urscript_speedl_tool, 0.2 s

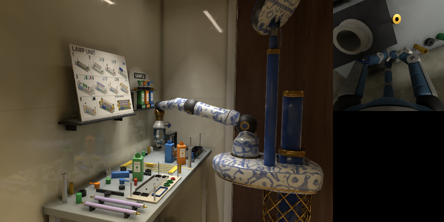R -51 369 1793, -2 98 -19, -94 -8 -33, 6, tips 0 -10 145, 10 6 145, -10 5 146. Base. Camera 430, 0 8 100, 100 0 0

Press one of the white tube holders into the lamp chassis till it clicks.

speedl(in_tool([0.018, 0.022, -0.070, -0.21, 0.02, -0.17]), a=5)
rq_move(239)
set_thumb([0.000, 0.000, 0.000])
set_index([0.000, 0.000, 0.000])
set_middle([0.000, 0.000, 0.000])
set_base([0.000, 0.000, 0.00])
